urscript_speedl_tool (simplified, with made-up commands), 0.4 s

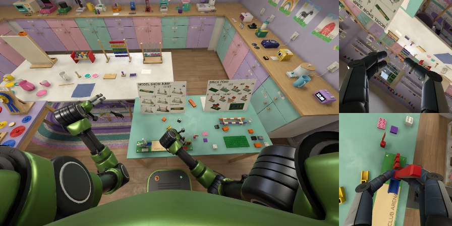R 98 817 271, 58 82 -1, 31 -23 -92, 19, tips 0 -15 145, 12 26 146, -12 18 148. L -419 530 424, 17 44 88, -82 55 -12, 36, tips 0 27 146, 12 -26 147, -12 -26 146. Base. Head -2 58. Camera 1694, 0 85 53, 100 0 0

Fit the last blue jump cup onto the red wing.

right: speedl(in_tool([-0.020, -0.008, 0.028, 0.00, 0.00, 0.00]), a=5)
right: rq_move(246)
right: set_thumb([0.000, 0.000, 0.000])
right: set_index([0.000, 0.000, 0.000])
right: set_middle([0.000, 0.000, 0.000])
left: speedl(in_tool([0.000, 0.000, 0.000, 0.00, 0.00, 0.00]), a=5)
left: rq_move(181)
left: set_thumb([0.000, 0.000, 0.000])
left: set_index([0.000, 0.000, 0.000])
left: set_middle([0.000, 0.000, 0.000])
set_base([0.000, 0.000, 0.000])
set_head([0.00, 0.00])
